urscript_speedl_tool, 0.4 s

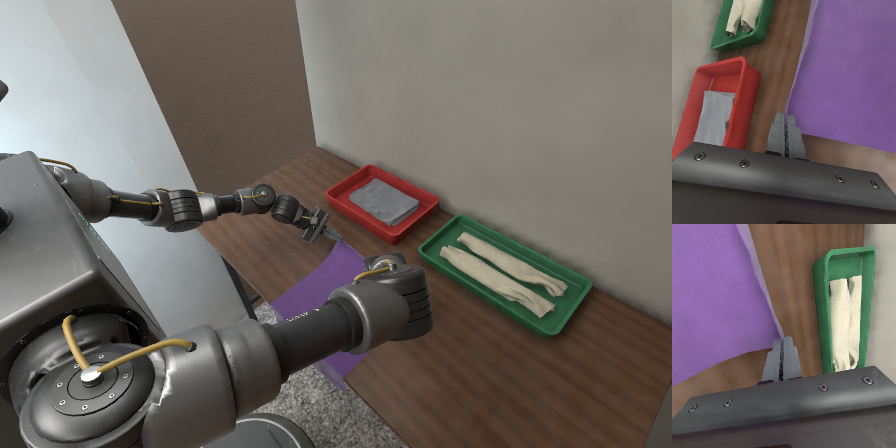R 140 854 610, 45 79 41, 58 -61 54, 2. L -72 855 841, 73 68 0, -57 62 -54, 2. Base. Camera 1755, -6 68 73, 100 9 0

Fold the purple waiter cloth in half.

speedl(in_tool([0.000, 0.000, 0.000, 0.00, 0.00, 0.00]), a=5) # right
rq_move(255) # right
speedl(in_tool([0.000, 0.000, 0.000, 0.00, 0.00, 0.00]), a=5) # left
rq_move(255) # left
set_base([0.000, 0.000, 0.000])
